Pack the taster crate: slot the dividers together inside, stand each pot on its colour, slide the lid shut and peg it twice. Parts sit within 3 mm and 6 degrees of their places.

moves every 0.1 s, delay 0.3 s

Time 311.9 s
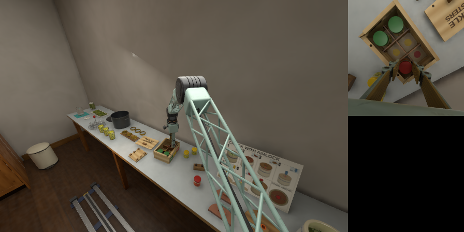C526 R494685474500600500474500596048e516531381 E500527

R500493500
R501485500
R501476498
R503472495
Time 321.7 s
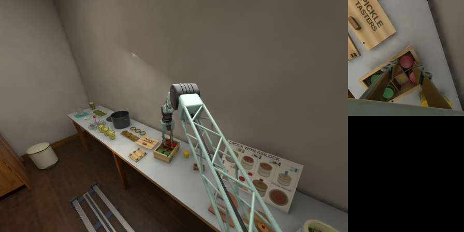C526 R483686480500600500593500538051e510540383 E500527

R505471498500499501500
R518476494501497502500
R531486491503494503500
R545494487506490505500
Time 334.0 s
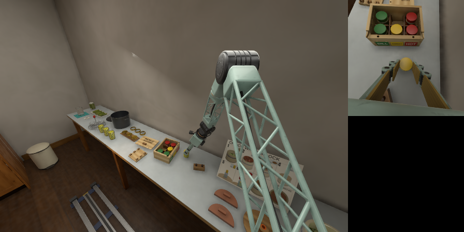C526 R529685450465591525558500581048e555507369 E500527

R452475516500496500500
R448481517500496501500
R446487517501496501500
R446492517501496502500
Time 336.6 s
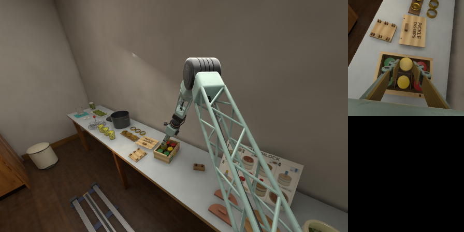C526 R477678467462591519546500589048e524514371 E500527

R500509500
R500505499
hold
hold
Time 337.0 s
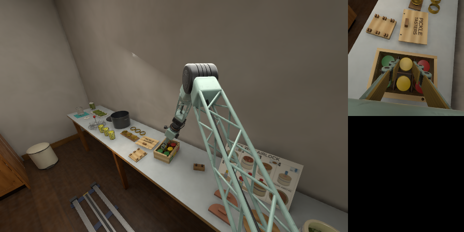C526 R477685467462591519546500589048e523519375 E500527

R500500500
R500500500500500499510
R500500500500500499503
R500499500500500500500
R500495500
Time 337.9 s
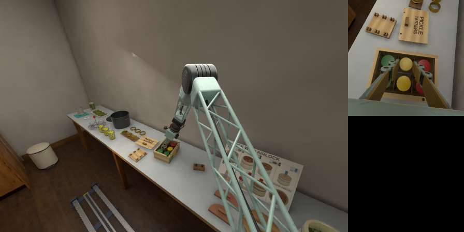C526 R477685467463591520546500589051e523519375 E500527

R479484508500514500500
R475493509500518500500
R477495509500519499517
R478496508500518499500
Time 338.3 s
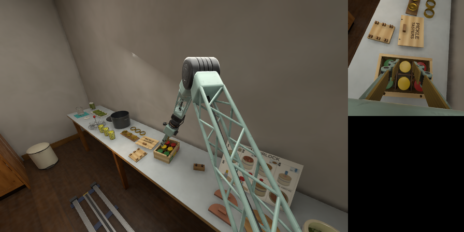C526 R474675468464591522552500585051e521513371 E500527

R478498509501518500500
R480499508501517500500
R481499507501515500500
R483499506501514500500
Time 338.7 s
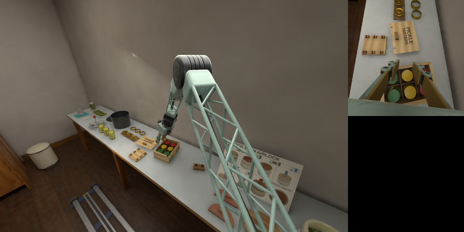C526 R465673471471591530572500569056e512512367 E500527

R484500506501513500500
R485500506501513500500
R485501506500513500500
R484501505500513500500
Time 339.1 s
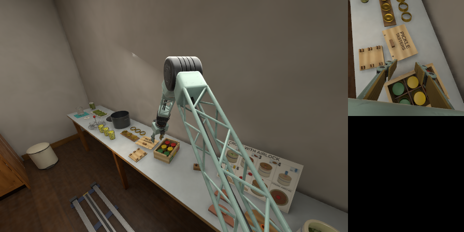C526 R457673474478591536586500552068e504513365 E500527

R484501506500513500500
R483502507501515499500
R481501508501516499500
R478503508501518500500
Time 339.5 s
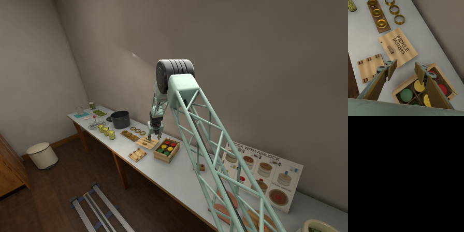C526 R451673477485591539594501535068e497515365 E500527

R478504509501519500500
R477504509501519500500
R477504508501519499500
R478507509501519499500
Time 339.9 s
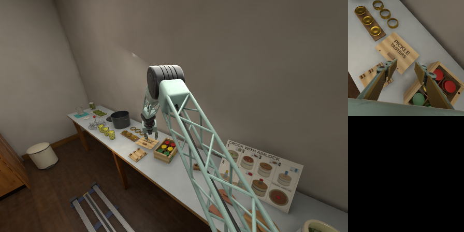C526 R443674480494591541599500513068e488521364 E500527

R478509509501519500500
R479510509502519500500
R479510508502518500500
R481512506502516500500
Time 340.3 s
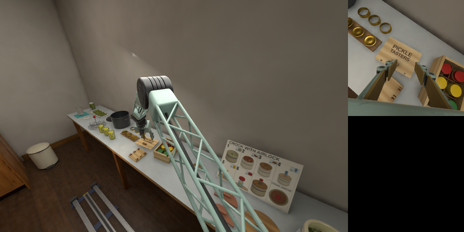C526 R434675484506591540599500486068e477531366 E500527

R484513506501513500500
R489511505501508500500
R492508504
hold
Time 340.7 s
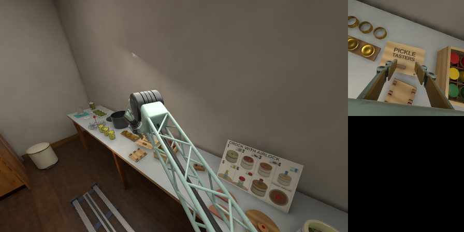C526 R425680487516591538592500461068e467546368 E500527

hold
R500500500501500500500
hold
hold
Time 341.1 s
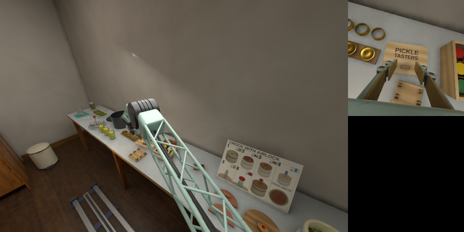C526 R421683489519591537589500454068e464555369 E500527

hold
R499506500
R499513499
R499521499
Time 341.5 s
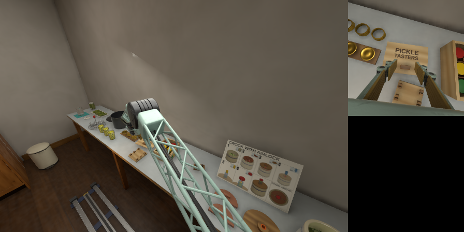C526 R421683488519591537589500454068e464554369 E500527

R500522500
R500518501
R500512500
hold
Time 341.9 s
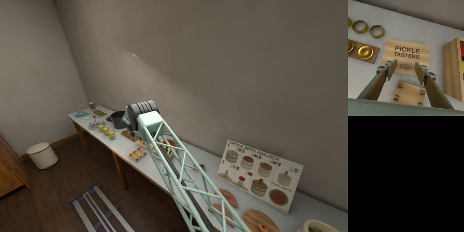C526 R421689488519591537589500454068e463557369 E500527

hold
R500500500
R500500500500500500466
hold
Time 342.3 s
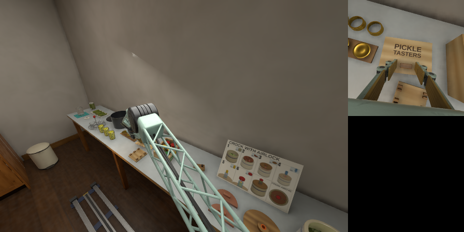C526 R421693488519591537589500454068e462561370 E500527

hold
hold
hold
hold
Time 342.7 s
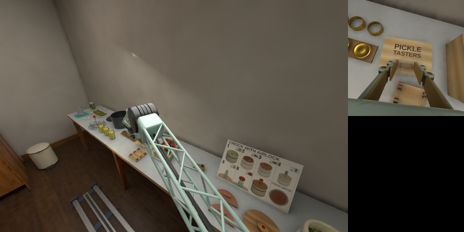C526 R421693488519591537589500454054e462561370 E500527

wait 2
R500494500
R500486500500499500500
R502471499499497501500
R504461498497494501500
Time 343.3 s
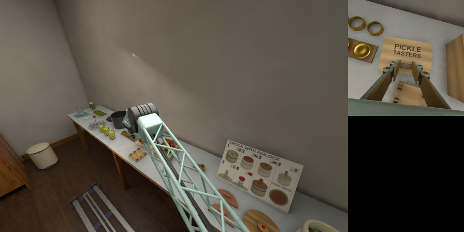C526 R421693488519591537589500454043e462560370 E500527

R509455496495489501500
R514459494493485501500
R520465492492483502500
R524469490492483502500
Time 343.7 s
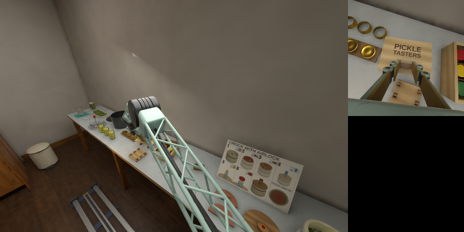C526 R422681488516591537592500460043e465552369 E500527

R529473488492482502500
R532477486492482502500
R535481484492482502500
R537485483492482503500
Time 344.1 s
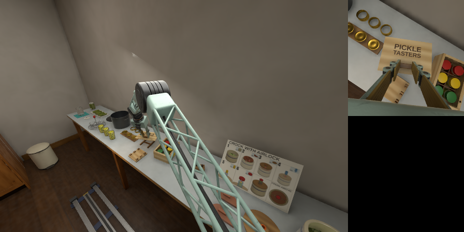C526 R430667484506595532599500484043e476534366 E500527

R540488483493481503500
R542491483494481503500
R543494481496481504500
R545495481497482504500
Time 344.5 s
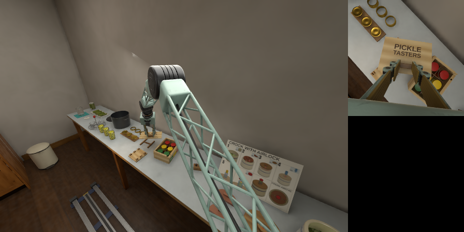C526 R444659477495597524599503510043e490520365 E500527

R547497480498482505500
R548499479498481505500
R549500479500481505500
R550500478502482504500
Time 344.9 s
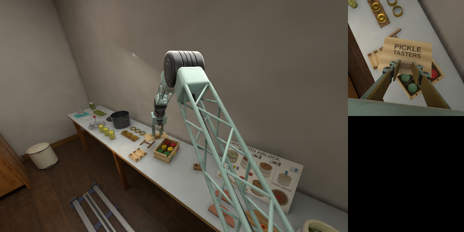C526 R462657470484597518593509536043e505509363 E500527

R550501478503483504500
R550503479504484503500
R549506479505485503500
R548508479506485502500
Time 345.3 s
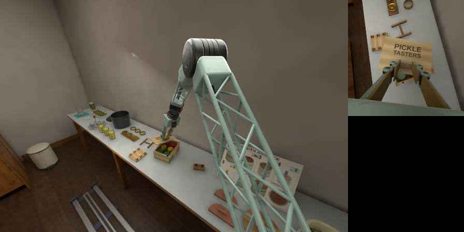C526 R482657460473595515579513560043e522500361 E500527

R548512479507485501500
R547515479507486500500
R543521480507487499500
R539524482507488498500
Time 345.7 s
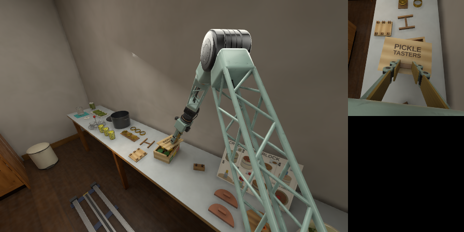C526 R502660452465592518564510577043e537495358 E500527

R531524486504491497500
R523521490501495497500
R514516494
R508510496
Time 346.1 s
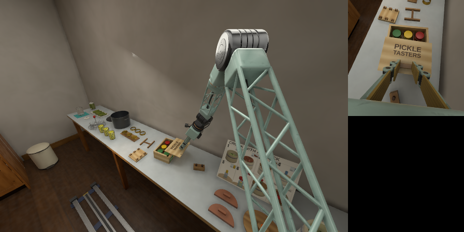C526 R520668444462590521549500587043e550495358 E500527

R503505498
hold
R500500500
hold
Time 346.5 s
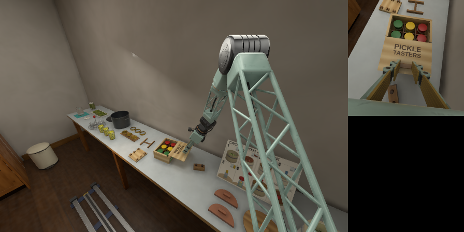C526 R525674441463591520547500588043e554498361 E500527

hold
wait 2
R500505500500499501500
R500509500
R500512500
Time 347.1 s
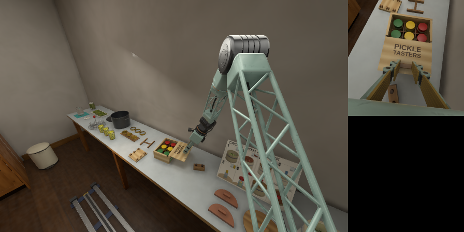C526 R525674441463591520547499588043e554498361 E500527

R498509500
R495506502
R492503504
R489500506
